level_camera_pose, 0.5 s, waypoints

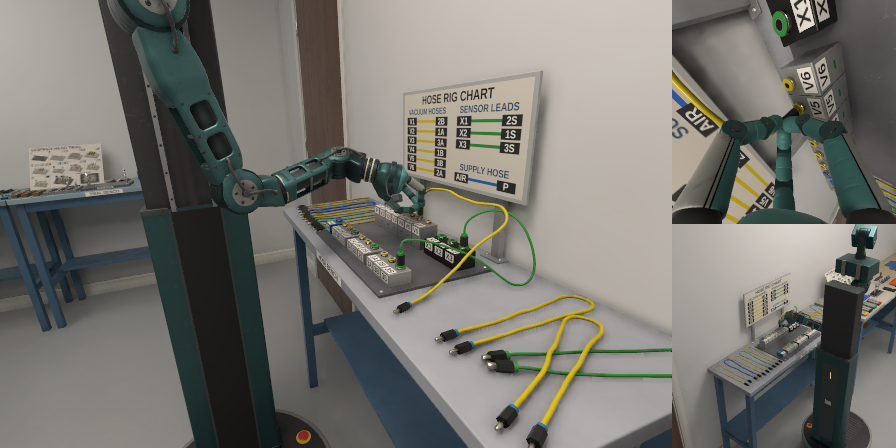R 203 233 885, 68 66 31, -67 41 62, 2, tips 0 -10 151, 6 4 148, -10 6 151. Base. Camera 1230, -2 30 95, 100 6 0
R551558471568566531433541562002t500500500i500500500m500500500 B500500500

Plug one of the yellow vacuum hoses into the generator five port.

R551558471567567531431540561000t500503499m506497497
